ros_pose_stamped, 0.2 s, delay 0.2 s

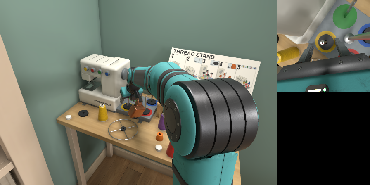R 527 -612 81, 35 -31 -89, -67 -75 0, 65. Base. Camera 164 133 632, 32 -80 -51, -92 -39 4
pose: {position: {x: 0.5266, y: -0.6124, z: 0.0811}, orientation: {x: 0.907, y: -0.347, z: 0.222, w: 0.084}}
gripper: {position: 0.0653}
base: {forward: 0.0000, left: 0.0000, turn_left: 0.000}

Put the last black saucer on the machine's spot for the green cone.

pose: {position: {x: 0.5233, y: -0.5175, z: 0.1145}, orientation: {x: 0.942, y: -0.287, z: 0.166, w: 0.050}}
gripper: {position: 0.0683}
base: {forward: 0.0002, left: 0.0001, turn_left: 0.000}
